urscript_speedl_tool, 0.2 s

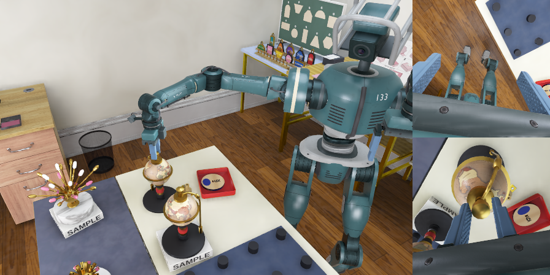R -194 703 957, 0 100 0, 18 0 98, 30. L 460 467 606, 0 100 0, -96 0 28, 110. Base. Camera 1723, 0 55 83, 100 1 0

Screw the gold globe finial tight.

speedl(in_tool([-0.001, 0.001, 0.000, -0.01, 0.00, -2.05]), a=5) # right
rq_move(185) # right
speedl(in_tool([0.000, 0.000, 0.000, 0.00, 0.00, 0.00]), a=5) # left
rq_move(0) # left
set_base([0.000, 0.000, 0.00])
